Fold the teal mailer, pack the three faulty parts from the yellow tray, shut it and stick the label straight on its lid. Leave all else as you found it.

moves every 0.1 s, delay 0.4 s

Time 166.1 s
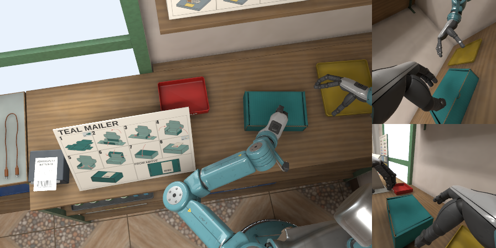C572 R618810373443582491445471579096t515489623i521600626m504604625e712787310 L570808349513593533454535419043t515482624i521424626m504423625e494802288

R494493493527488483500 L487494494
R494494493527487484500 L495498499500502499500
R495494492526487484500
R495494492526487484500
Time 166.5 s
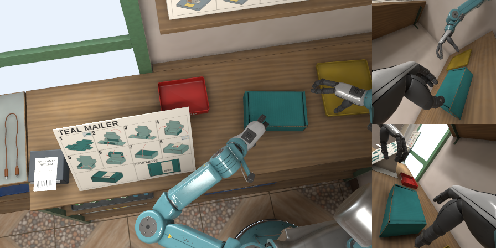C572 R616807371464592516424461552096t515489623i521600626m504604625e711784312 L554801341525591533442542430037t515478624i521427625m504425625e475792267

R495495492526487483500
R495496493525488484500
R496496494521490487500
R497497496515492491500
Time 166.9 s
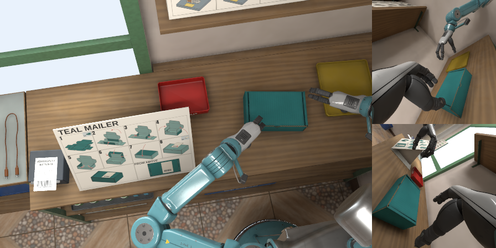C572 R614804369480586547408467522096t515489623i521600626m504604625e711782313 L552800340528591532441542431041t515481624i521425625m504425625e472789262

R499499498508496495500
hold
hold
hold
